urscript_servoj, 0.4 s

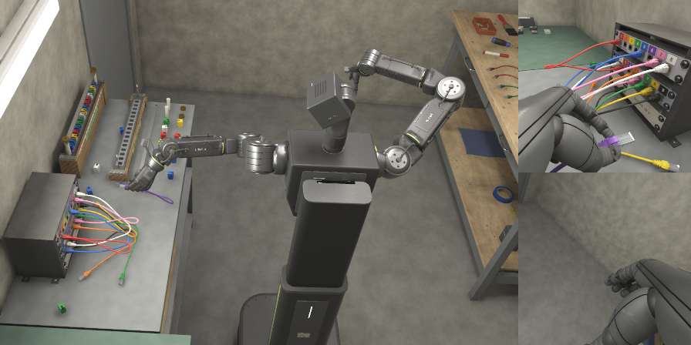R joints 127 44 -113 108 82 -69 65, 545 -160 353, 0 0 -100, 100 0 0, 81, tips 13 -10 103, 18 89 104, 3 90 105, -11 90 102, -24 88 86. L joints 54 0 94 110 -80 -48 89, 174 664 131, 8 70 -71, 99 -12 0, 3, tips 12 -28 104, 14 -48 105, 5 -38 53, -8 -34 48, -18 -34 44. Torso joints 813. Base. Camera -1159 343 1588, 70 -7 -71, -2 -100 8
servoj([2.2108, 0.7738, -1.9649, 1.8883, 1.4351, -1.1962, 1.1419]) # right
rq_move(0) # right
set_thumb([0.013, -0.010, 0.103]) # right
set_index([0.018, 0.089, 0.104]) # right
set_middle([0.003, 0.090, 0.105]) # right
set_ring([-0.011, 0.090, 0.102]) # right
set_little([-0.024, 0.088, 0.086]) # right
servoj([0.9509, -0.0058, 1.6330, 1.9174, -1.3907, -0.8371, 1.5514]) # left
rq_move(246) # left
set_thumb([0.012, -0.028, 0.104]) # left
set_index([0.014, -0.048, 0.105]) # left
set_middle([0.005, -0.038, 0.053]) # left
set_ring([-0.008, -0.034, 0.048]) # left
set_little([-0.018, -0.034, 0.044]) # left
set_torso([0.813])
set_base([0.000, 0.000, 0.0000])

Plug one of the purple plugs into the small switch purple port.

servoj([2.2111, 0.7734, -1.9646, 1.8887, 1.4352, -1.1964, 1.1427]) # right
servoj([0.9815, 0.1694, 1.6285, 2.0615, -1.1738, -0.9213, 1.1460]) # left
rq_move(255) # left
set_thumb([0.016, -0.049, 0.096]) # left
set_index([0.017, -0.028, 0.096]) # left
set_middle([0.005, -0.038, 0.052]) # left
set_ring([-0.008, -0.034, 0.047]) # left
set_little([-0.018, -0.034, 0.043]) # left
set_base([0.000, 0.000, -0.0003])
